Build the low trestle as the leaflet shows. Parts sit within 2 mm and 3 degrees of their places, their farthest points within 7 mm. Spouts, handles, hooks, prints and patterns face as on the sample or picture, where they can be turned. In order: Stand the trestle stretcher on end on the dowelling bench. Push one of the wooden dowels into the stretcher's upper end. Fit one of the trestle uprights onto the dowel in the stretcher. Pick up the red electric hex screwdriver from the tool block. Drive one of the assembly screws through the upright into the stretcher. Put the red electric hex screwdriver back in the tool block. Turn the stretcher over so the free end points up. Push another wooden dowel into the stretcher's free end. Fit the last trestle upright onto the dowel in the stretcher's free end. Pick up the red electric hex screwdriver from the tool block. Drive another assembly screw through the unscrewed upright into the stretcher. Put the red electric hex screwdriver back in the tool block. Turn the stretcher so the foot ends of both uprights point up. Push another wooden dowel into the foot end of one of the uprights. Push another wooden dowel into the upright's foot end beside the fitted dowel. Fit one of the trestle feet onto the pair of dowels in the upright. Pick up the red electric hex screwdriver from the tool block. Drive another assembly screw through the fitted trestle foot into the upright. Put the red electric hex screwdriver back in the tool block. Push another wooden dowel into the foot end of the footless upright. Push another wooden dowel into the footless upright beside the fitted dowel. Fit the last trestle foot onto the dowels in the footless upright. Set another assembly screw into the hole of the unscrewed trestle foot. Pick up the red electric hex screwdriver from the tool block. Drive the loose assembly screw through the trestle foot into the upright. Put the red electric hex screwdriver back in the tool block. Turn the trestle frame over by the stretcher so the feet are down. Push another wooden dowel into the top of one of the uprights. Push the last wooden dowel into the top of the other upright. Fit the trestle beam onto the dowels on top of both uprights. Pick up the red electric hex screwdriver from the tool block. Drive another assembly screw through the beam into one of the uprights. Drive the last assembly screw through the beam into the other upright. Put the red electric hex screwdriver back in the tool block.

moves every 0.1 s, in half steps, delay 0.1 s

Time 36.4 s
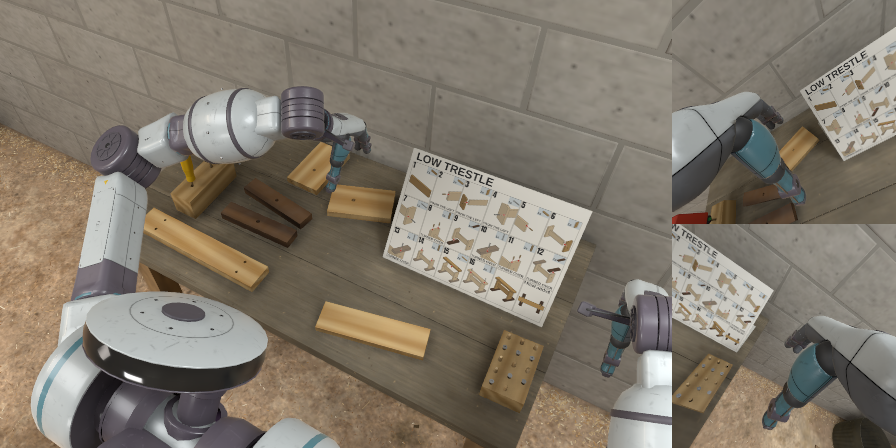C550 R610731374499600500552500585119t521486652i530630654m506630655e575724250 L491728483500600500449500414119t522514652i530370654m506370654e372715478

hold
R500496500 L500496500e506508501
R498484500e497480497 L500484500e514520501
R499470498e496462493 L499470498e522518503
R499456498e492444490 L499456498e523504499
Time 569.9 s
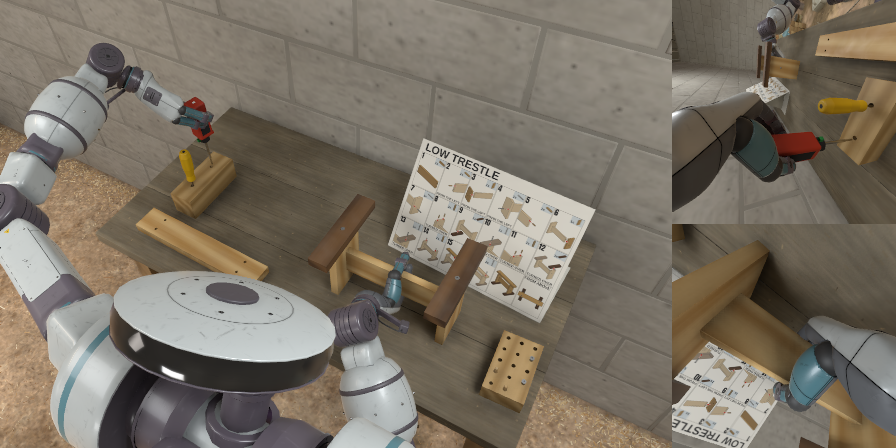C550 R523781450544484588506599515024t521529650i529581651m507566651e524818310 L393741545549570551430497571035t521471653i528416654m505416653e323712433

L497510495
L499510498
L500510500
L500510500
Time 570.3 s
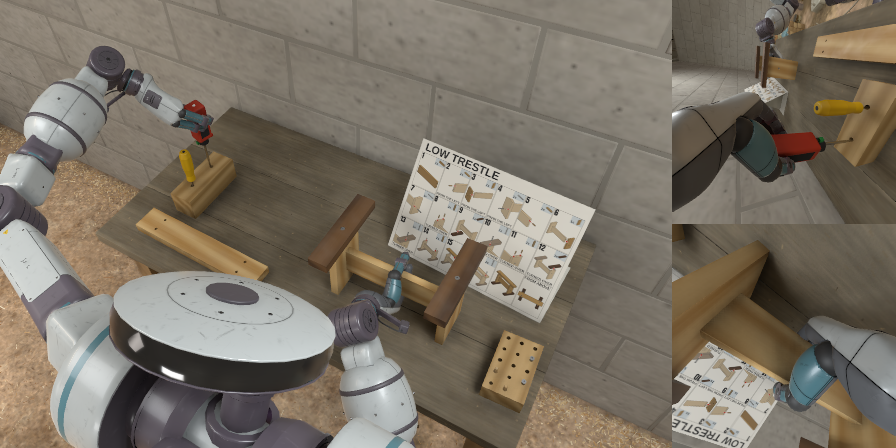C550 R523781450544483588506599515024t521529650i529581651m507566651e524818310 L393743544549571551430497571035t519471653i527416654m505416654e323712432

L500510500
hold
hold
hold
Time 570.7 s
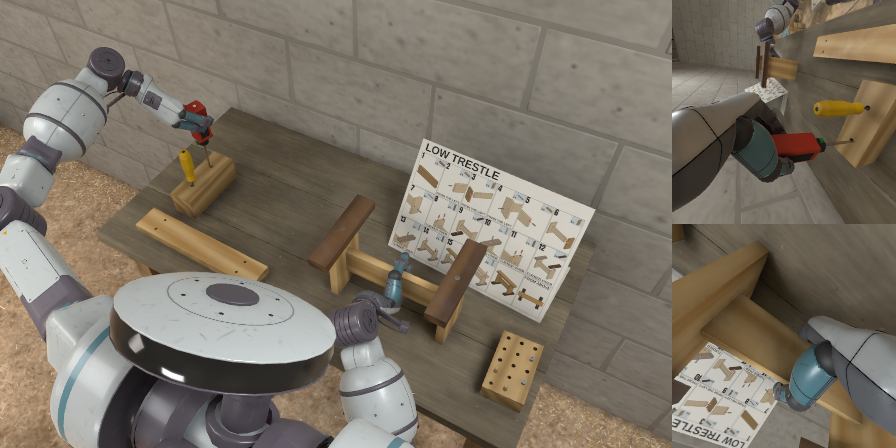C550 R523781450544483588506599515024t521529650i529581651m507566651e524818310 L393743544549571552430497571035t518471653i527416654m505415654e323712432

hold
hold
L499500504t509448478
L499490506
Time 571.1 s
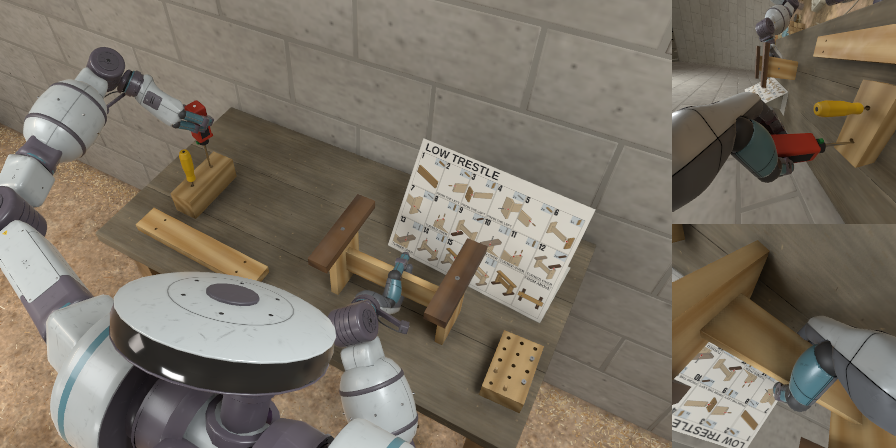C550 R523781450544483588506599515024t521529650i529581651m507566651e524818310 L393743544549571551430497571035t518471653i527416654m505415654e323713432

L497490512
L496494516
L497504512
L497508505
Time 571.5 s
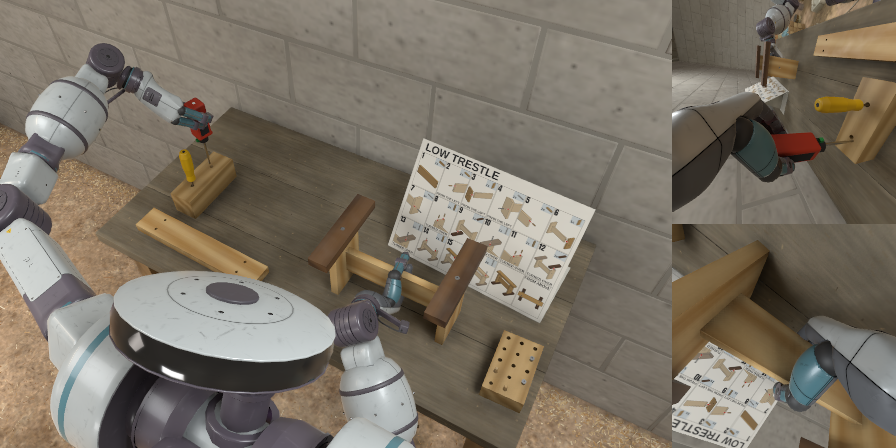C550 R523781450544483588506599515024t521529650i529581651m507566651e524818310 L392742546549571551430497571035t520471653i528416654m505415654e325713434

L498506500
hold
hold
hold
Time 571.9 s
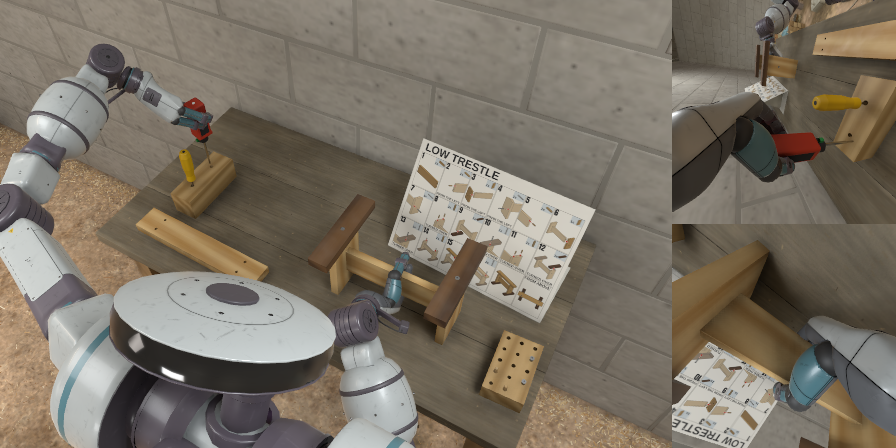C550 R523781450544483588506599515024t521529650i529581651m507566651e524818310 L392743547549571551430497571035t520471653i528416654m505415654e325713434

L500498498
L501492496
L504492493
L505492487
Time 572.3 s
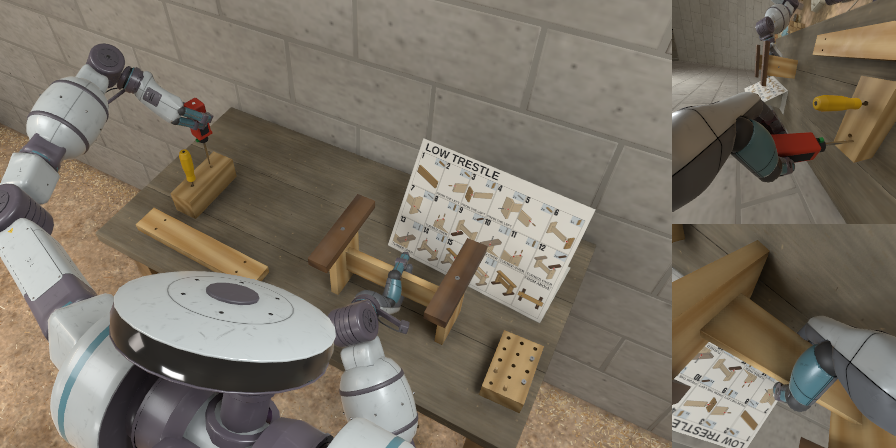C550 R523781450544484588506599515024t521529650i529581651m507566651e524818310 L392742546548571551430497571035t520471653i528416654m505415654e325713434

L506496485
L503498486
L504504491
L501508496
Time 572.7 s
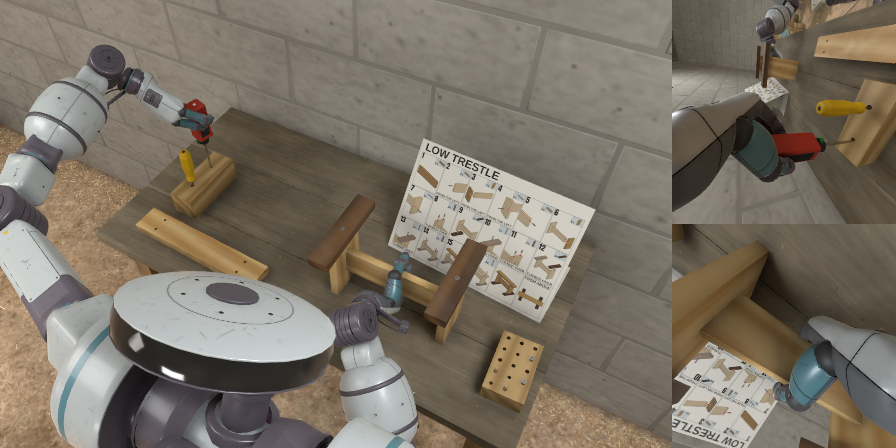C550 R523781450544483588506599515024t521529650i529581651m507566651e524818310 L393742543548571551430496571035t520471653i528416654m505415654e322713432

L500510500
L500508500
L500504498
hold
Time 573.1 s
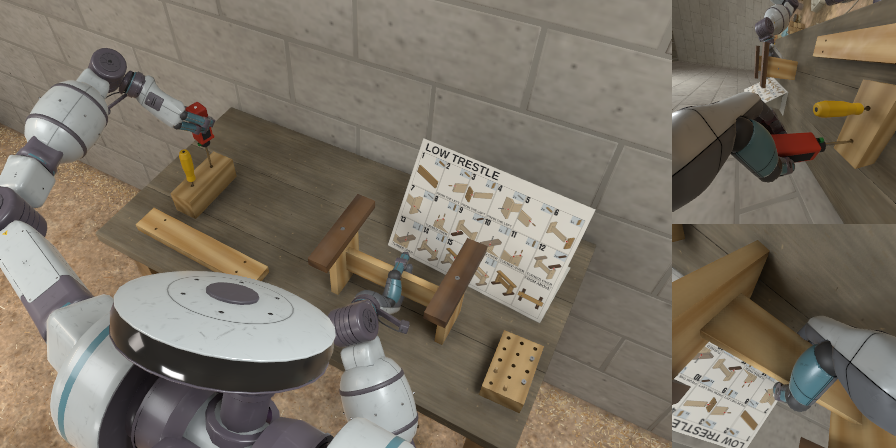C550 R523781450544484588506599515024t521529650i529581651m507566651e524818310 L393744543548571551430497571035t520471653i528416654m505415654e322713432

hold
hold
L500502500
L500506500
hold
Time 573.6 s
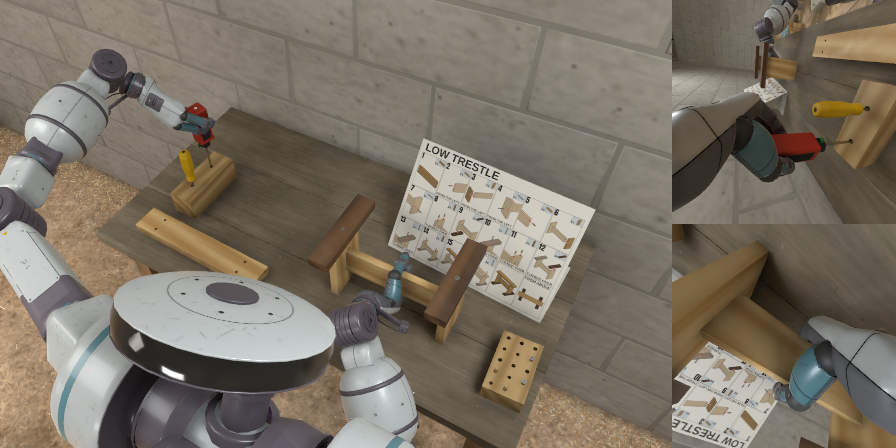C550 R523781450544483588506599515024t521529650i529581651m507566651e524818310 L393745543548571551430497571035t520471653i528416654m505415654e322713432

L499500498
hold
hold
L500498500
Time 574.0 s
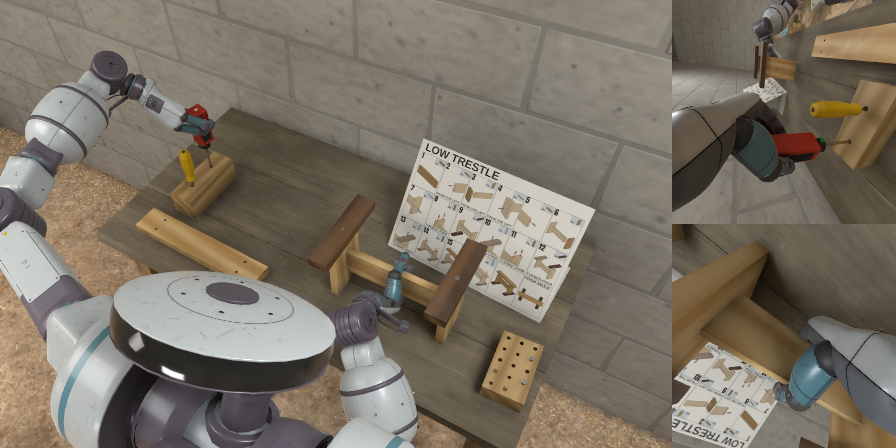C550 R523781450544484588506599515024t521529650i529581651m507566651e524818310 L393745543548571551430497571035t520471653i528416654m505415654e322713431

hold
L500500500
L500512500
L500528498
L499540498
L498544500e498500500
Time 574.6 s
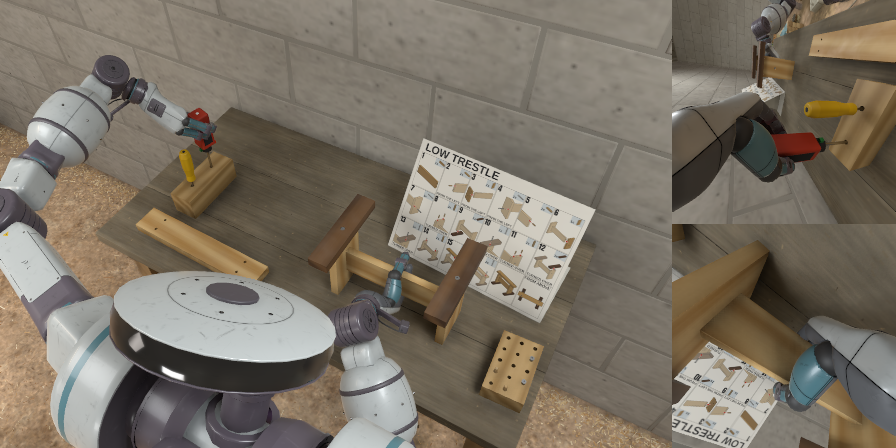C550 R523781450544484588506599515024t521529650i529581651m507566651e524818310 L393751543548571551430496571035t520471653i528416654m505415654e322715431

Rt504543486i500485497m500490495 L500536500e500502500
L500524498e500502502
L499518498
L499514498t506459486i501525491m500511497
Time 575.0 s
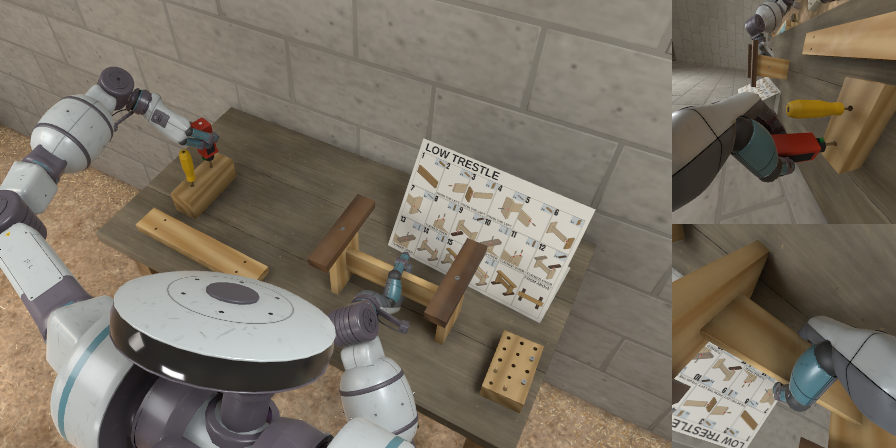C550 R523781450544484589507599515024t522529650i530581651m506565650e524819310 L393758543548571551430496571035t520471653i528416654m505415654e322715431

Ri500484496m500492497 Lt502486497i501509498m500504499
Lt500501500i500499500m500499500
L500500500
Li500499500m500499500
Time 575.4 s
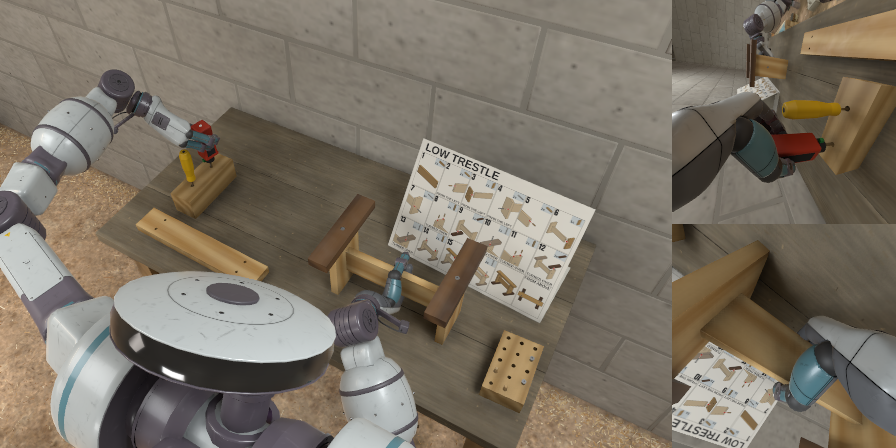C550 R523781450544483588507599515024t522529650i530580651m506565650e524819310 L393758543548571551430496571040t520474653i528414654m505414654e322715431

Lt500499500m500499500
Lt500502500i500498500m500497500
Lt501506499i500493500m500493500
Lt501509499i501489500m500490500
Lt501506500i502491500m501492500
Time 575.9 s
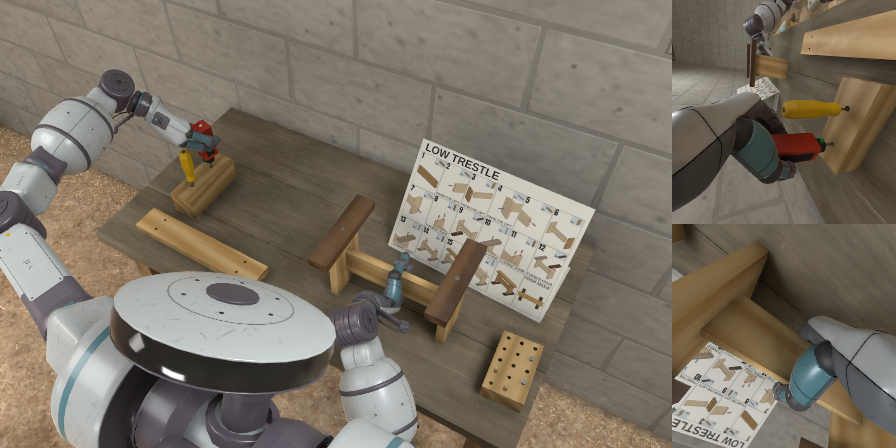C550 R523781450544483588507599515024t522529650i530580651m506565650e524819310 L393759543548571551430496571052t520479653i528407654m505407654e322715431

Lt501502500i502496500m501496500
Lt501499500i501500500m501500500
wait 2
Ri500486497m501493498 L495490495
L489476487
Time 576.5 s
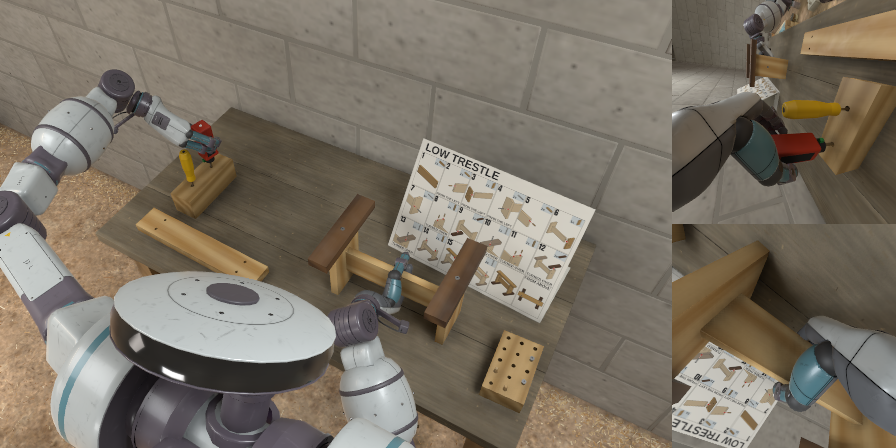C550 R523781450544484588507599515024t522528650i530580651m506565650e524819310 L393758543548571551430496571057t521481653i530403654m506403654e322715431

L480458481
L477446476
Rm500491496 L475444474
L477448474
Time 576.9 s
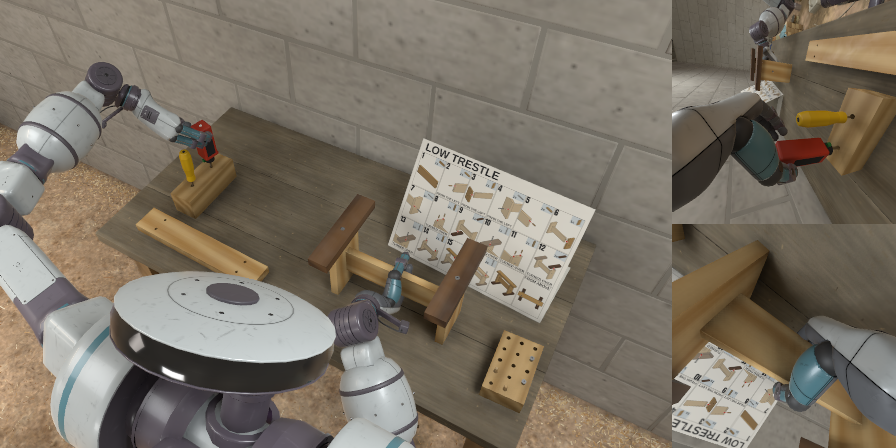C550 R523781450544483588506599515024t522529650i530580651m507566651e524819310 L388747538548571552430496571057t521481653i530403654m506404654e317710426

L482458481
L488472489
L495488495
Rt503543485m500492497
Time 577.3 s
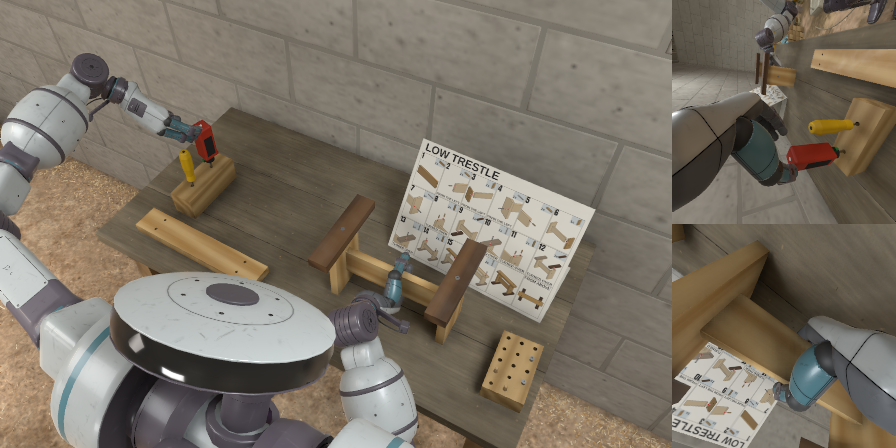C550 R523781450544483588507599515024t522529650i530580651m506565650e524819310 L385741535548571551430496571057t521481653i530403654m506404654e314708423

L500500500
hold
R500496500
R500480500499500498500
R499458498498500493500
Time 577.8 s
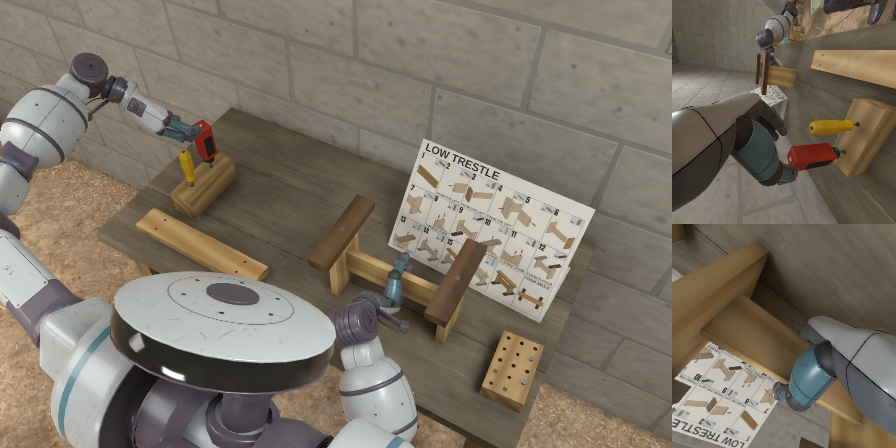C550 R523779450543483588508599515024t521529649i530581651m506566650e524819310 L386741535548571551430496571057t521481653i530403654m506404654e314708423

R497440495492500484500e515488541
R496436493483500475500e522482553
R496438493480500471500e523480557
R496440493478500470500e523482559
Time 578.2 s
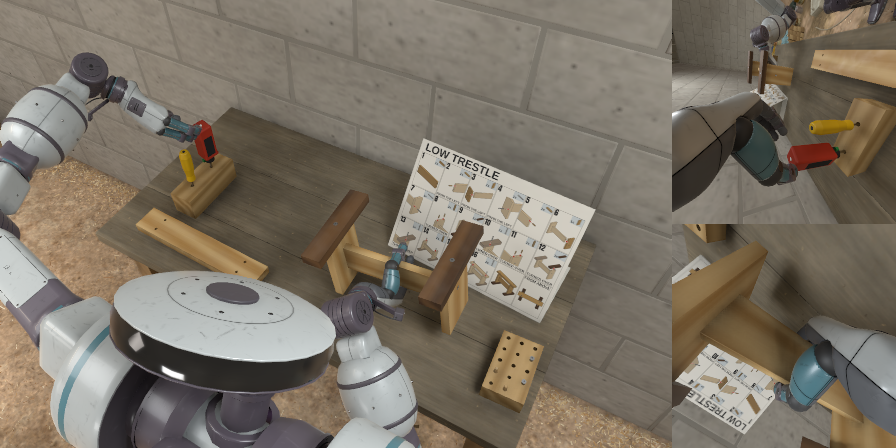C550 R522766449540484590527596505024t520529649i530581651m506567650e528815319 L385741535548571551430496571057t521481653i530403654m506404654e314708423

R496446493478500470500e524482555
R496452493480500471500e525478549
R496462493478500470500e529478544
R496466493479500468500e529478540
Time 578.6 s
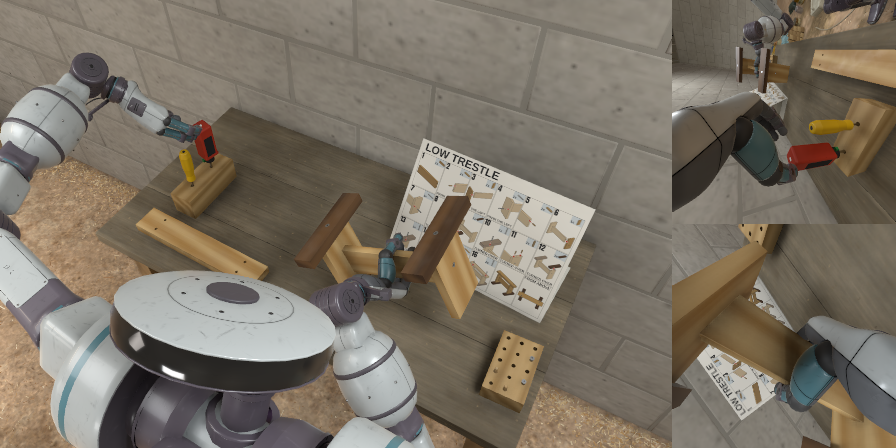C550 R521758447536488592547588493024t519529649i530581651m506567651e534811329 L385741535548571551430496571057t521481653i530403654m506404654e314708423

R496470493481500469500e529478534
R496472493480500471500t507542486e529476532
R496476491478500470500e517484525
R498478491478500470500e488502514
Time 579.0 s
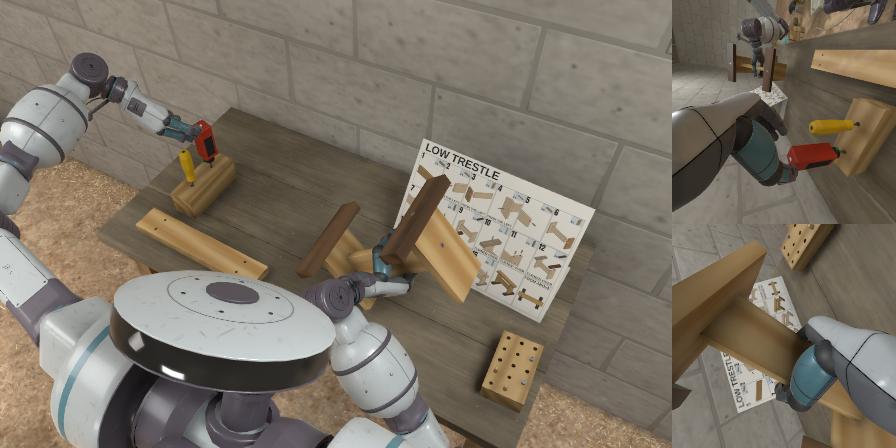C550 R520753445533492594567572482024t519529649i530580651m506567651e540806335 L385741535548571551430496571057t521481653i530403654m506404654e314708423

R496480491480500471500e469514501
R494480492482500471500e481508502
R494482490480500471500e497502505
R498486491481500469500e494504499
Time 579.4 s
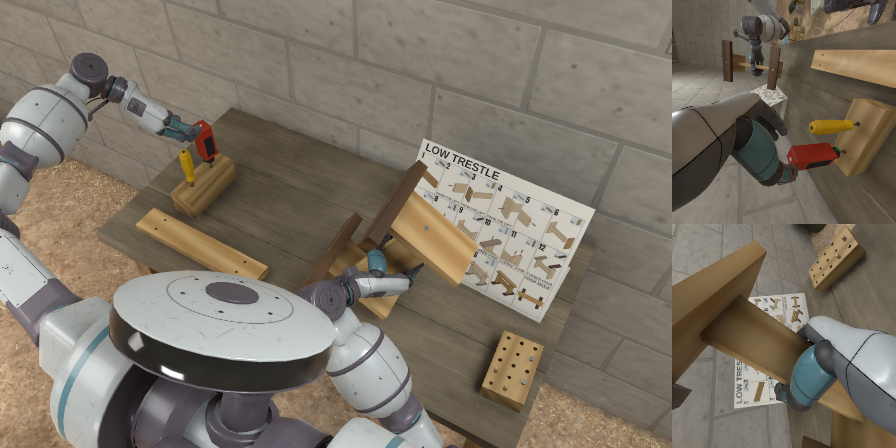C550 R519750444531498595582550474024t519529649i530580651m506567651e537807335 L385741535548571551430497571057t521481653i530403654m506404654e314708423

R496488491481498469500e503500497
R496488491482498471500t508543486e516494500
R496488489482500471500e505502495
R496492491480500471500e500504492
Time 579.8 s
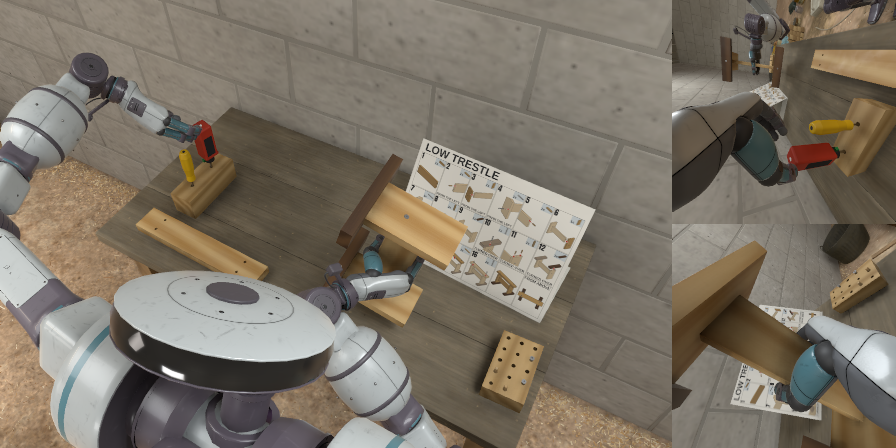C550 R519748442531503595592524470024t520529649i530580651m506567651e539807334 L386741535548571551430496571057t521481653i530403654m506404654e314708423

R496492491480500471500
R496494491482500471500e513500489
R496498491482498471500e499510477
R496498489482498471500e491516471
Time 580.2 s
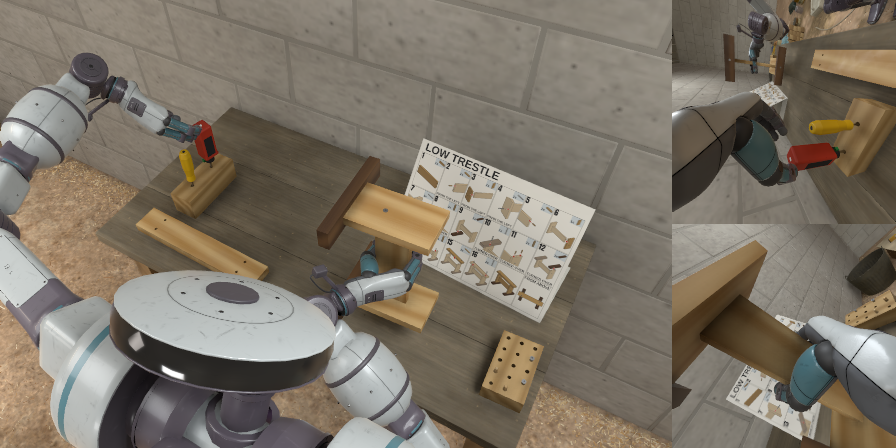C550 R518748440531509595595496469024t520529649i530580651m506567651e541807331 L386741535548571551430497571057t521481653i530403654m506404654e314708423

R496498489483498469500t509543486e482522465
R496500489483500469500e477524459
R496502489482500471500e497510468
R496504489482498471500
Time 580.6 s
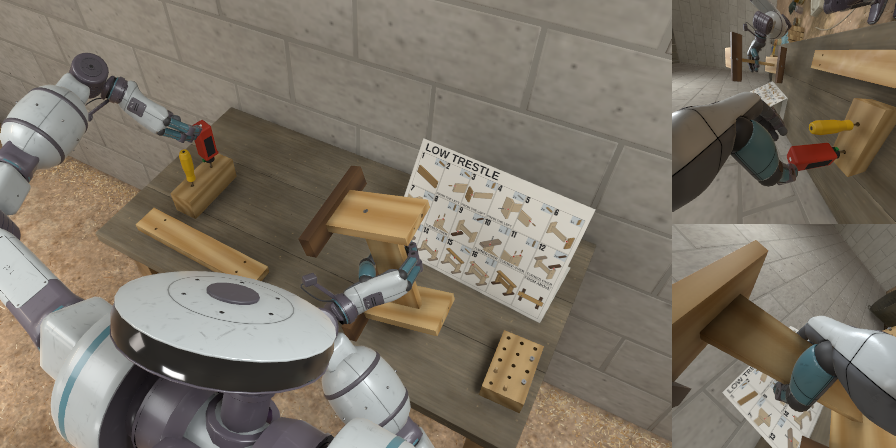C550 R517749438534513593591469471024t521529650i530580651m506567650e539811323 L385741535548571551430497571057t521481653i530403654m506404654e314708423

R498506491483498469500
R498506491483498469500
R496508489482498471500e541486485
R496510489480498471500e541484485
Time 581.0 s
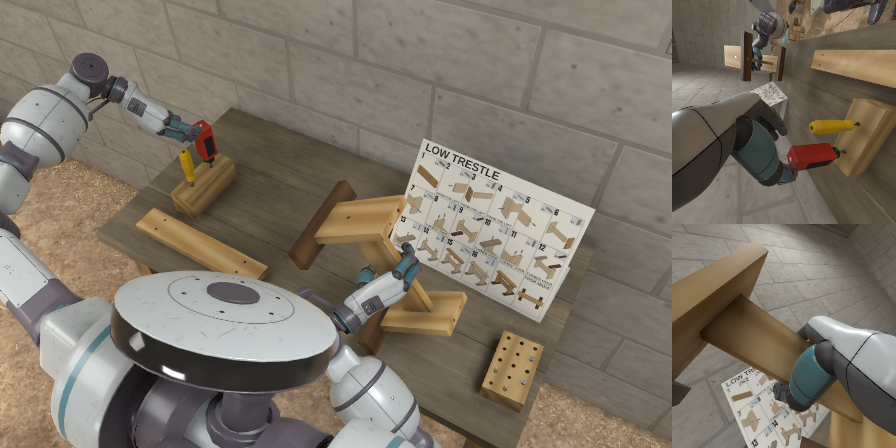C550 R517751436537516592580444478024t522529650i530580651m506566650e549808319 L386741535548571551430497571057t521481653i530403654m506404654e314708423

R496512489480500471500e539484483
R496512489482500471500e537482482
R498514489483498469500e540482481
R498518491481498469500e540482479
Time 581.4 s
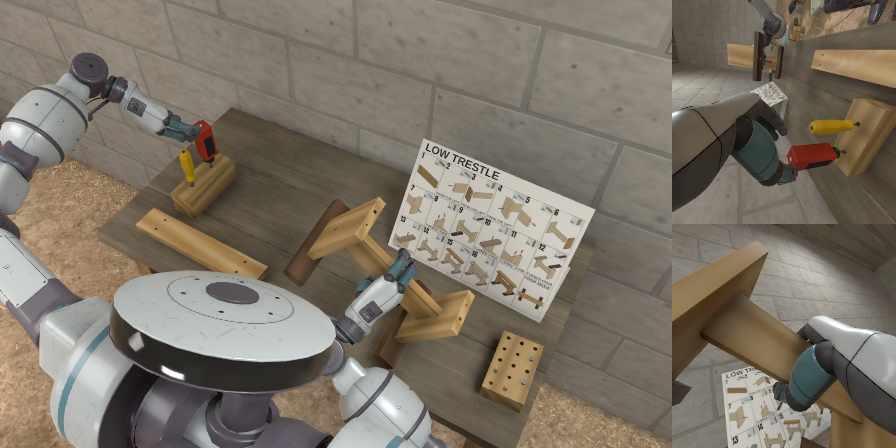C550 R516755433541518589560421488024t523529650i530580651m506566650e558804314 L385741535548571551430497571057t521481653i530403654m506404654e314708423

R498520489480498471500t506544485m500493498e536482478
R498520489482498471500e536480478
R496526489481498469500e535480475
R498530489481498469500e533480475
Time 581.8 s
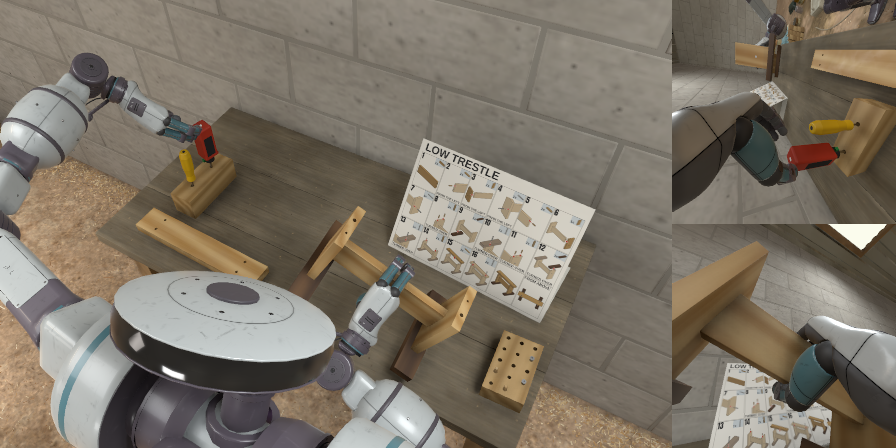C550 R516760431545518587542409498024t523529650i530580651m506566651e566800309 L385741535548571551430496571057t521481653i530403654m506404654e314708423

R498538489480498471500e531482474
R498542489482498471500e531482474
R498546489482498471500e526482475
R500546490484500472500e524482477
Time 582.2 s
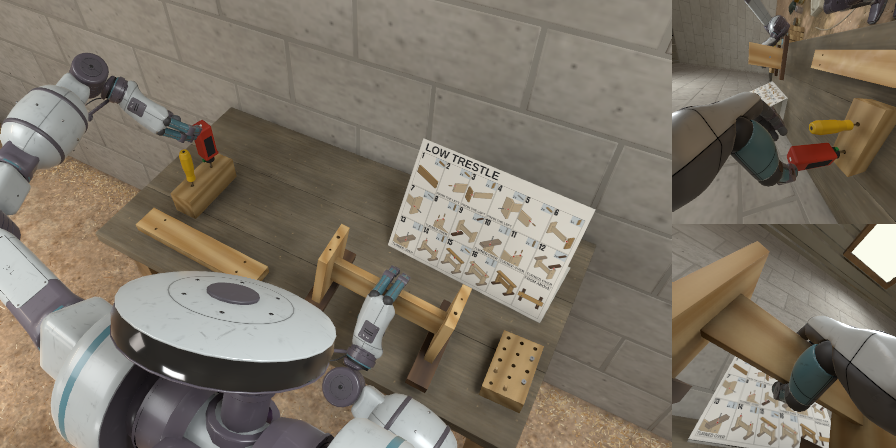C550 R516771429549517585516402511024t524529650i530580651m506566651e572796304 L385741535548571551430496571057t521481653i530403654m506404654e314708423

R499542494488500481500e514490483
R499538496492498492500e505496487
R499530498e500502492
R499520498496500501500t503544485m501492497e497502495
